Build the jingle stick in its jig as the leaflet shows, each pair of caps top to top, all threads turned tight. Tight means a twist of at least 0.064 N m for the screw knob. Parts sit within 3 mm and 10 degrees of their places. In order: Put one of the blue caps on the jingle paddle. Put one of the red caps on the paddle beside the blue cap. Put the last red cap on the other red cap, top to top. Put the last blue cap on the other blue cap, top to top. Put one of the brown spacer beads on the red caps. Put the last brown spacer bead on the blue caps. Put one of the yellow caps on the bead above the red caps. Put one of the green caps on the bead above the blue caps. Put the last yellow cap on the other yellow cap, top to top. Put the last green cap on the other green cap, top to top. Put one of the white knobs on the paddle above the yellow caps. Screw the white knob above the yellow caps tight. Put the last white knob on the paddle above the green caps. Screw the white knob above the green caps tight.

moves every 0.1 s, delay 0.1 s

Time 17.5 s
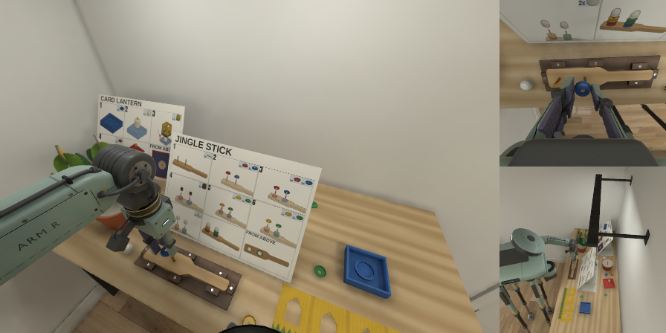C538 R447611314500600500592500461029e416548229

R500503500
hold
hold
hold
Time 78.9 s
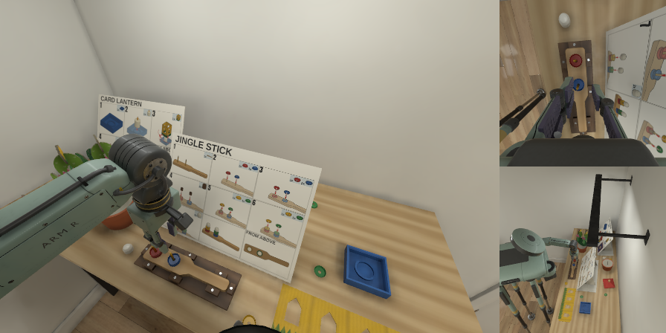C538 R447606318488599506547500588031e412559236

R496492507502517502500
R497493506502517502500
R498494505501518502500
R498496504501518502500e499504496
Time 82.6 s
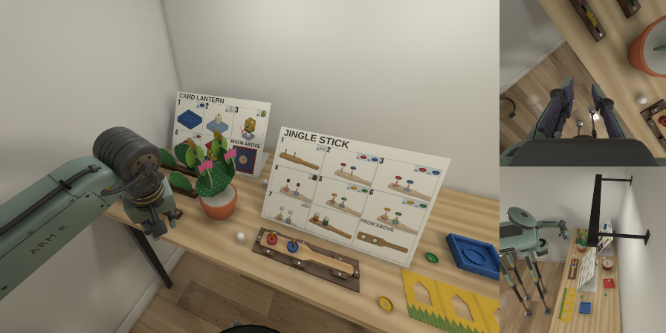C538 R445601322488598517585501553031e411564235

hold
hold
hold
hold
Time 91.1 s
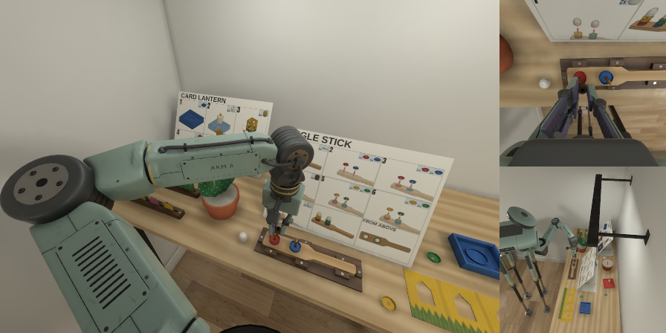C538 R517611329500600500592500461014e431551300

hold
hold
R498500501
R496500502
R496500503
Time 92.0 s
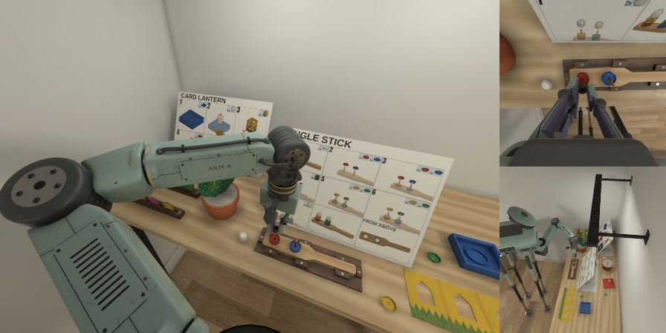C538 R516611330500600500592500461014e431552299

R500505500
R500505500
R500506500
R500506500
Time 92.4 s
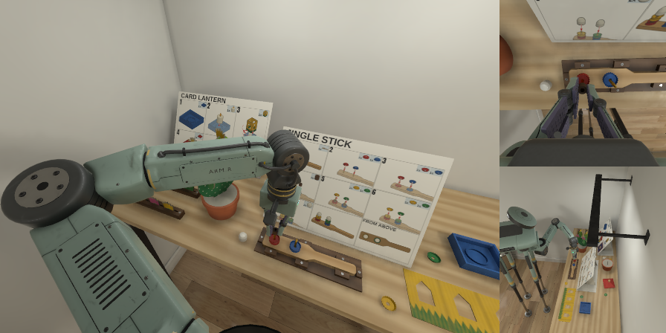C538 R516614330500600500592500461014e431553300

R500505500
R500505500
R500505500
R500505500
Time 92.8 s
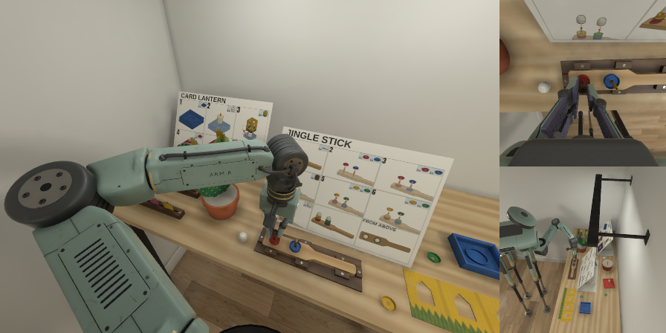C538 R516616330500600500592500461014e430554300

R500505500
R500506500
R500506500
R500506500
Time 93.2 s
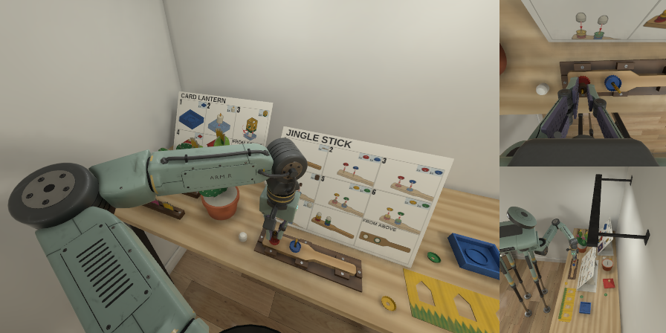C538 R516618330500600500592500461014e430555300

R500505500
R500504500
R500503500
R500502500500500500515
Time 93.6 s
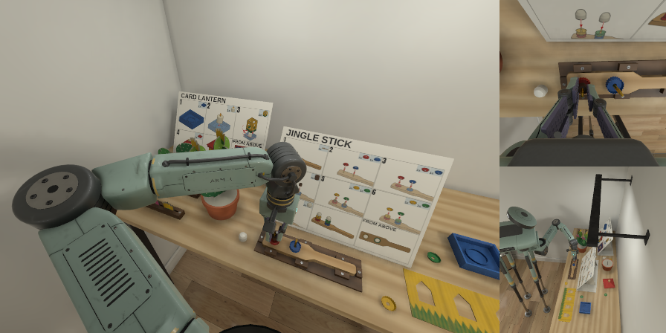C538 R516621330500600500592500461014e430557301

hold
hold
hold
hold
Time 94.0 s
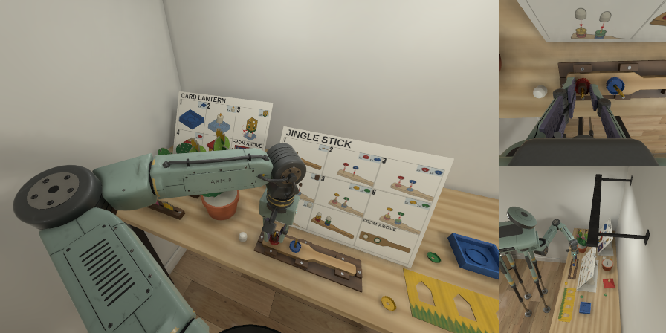C538 R516621330500600500592500461028e430557301

hold
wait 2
R500490500500500500503e501490497
R499478500501500500500e502486495
R496464500504500500500e496484488
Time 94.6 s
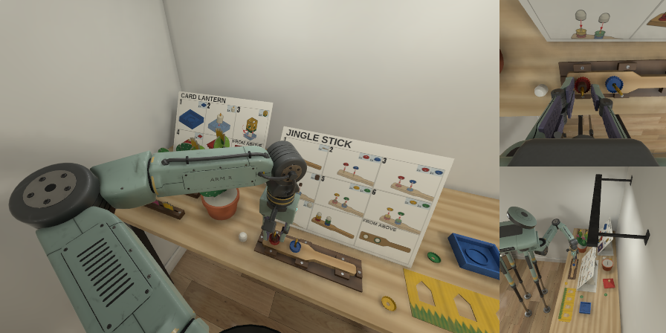C538 R516618330500600500592500461031e430555300

R490455501507501499500e491485480
R477454501507502500500e484488470
R464461501505502501500e480495465
R454469502503502502500e478502462
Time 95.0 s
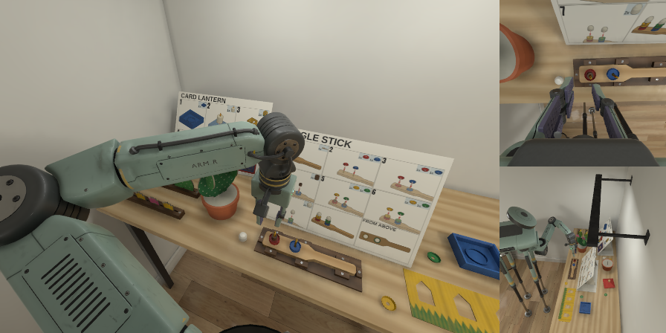C538 R509600330501600509591503460032e427549292

R448476503501502503500e478506461
R446484503502502503500e480511461
R445488503503502504500e482510459
R443491503505502505500e487499451
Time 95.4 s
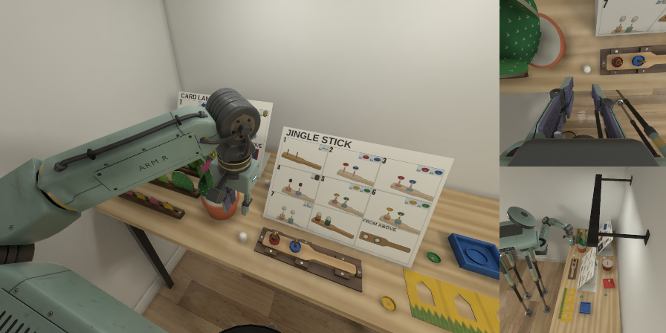C538 R488591331498599513590507457032e418552275

R442492504507502506500e490498450
R444492507509502508500e491505457
R444493512512502510500e493512465
R446493518514501512500e495512471
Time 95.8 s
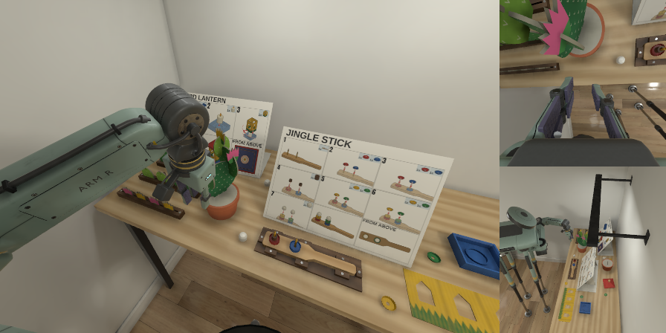C538 R464587333489597524587521456032e413553256

R448492523515501513500e496511476
R451492529515501514500e497510483
R454492534515501514500e498509490
R458492539515501513500e498509497
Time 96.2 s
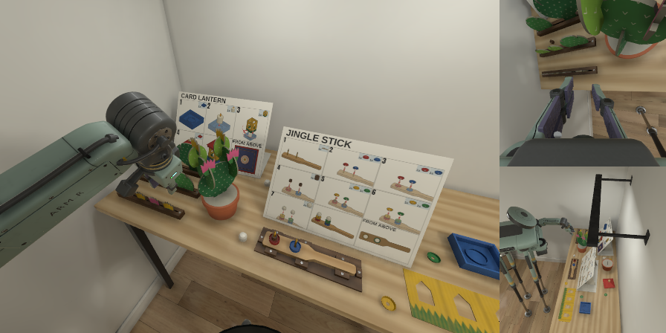C538 R442584343473586543580545461032e411558245

R463491543515501513500e497515508
R468491547513501511500
R473493550510502508500
R476494553
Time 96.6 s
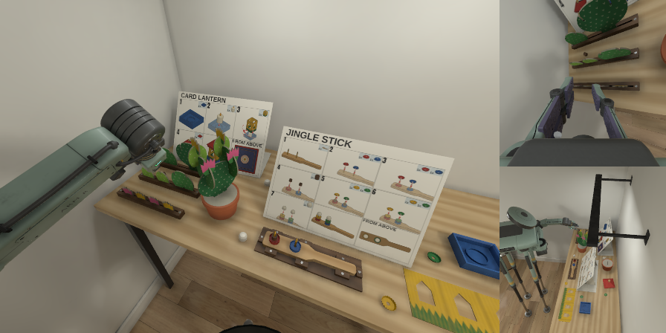C538 R426580361461571558571564470032e410563248

R479497552500502501500
R481503552494502498500e508493544
R482510553490502495500e512493550
R483521550487502493500e516497555
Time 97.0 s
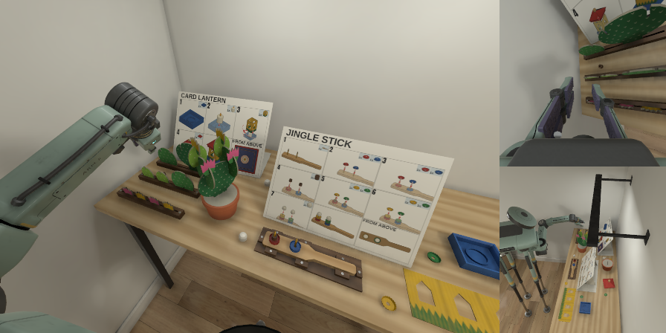C538 R415581385464575555571561464032e413562269

R485531545485502492500e519504554
R488541537484502492500e521509551
R492548529484502492500e523512548
R495554520484502492500e523514544
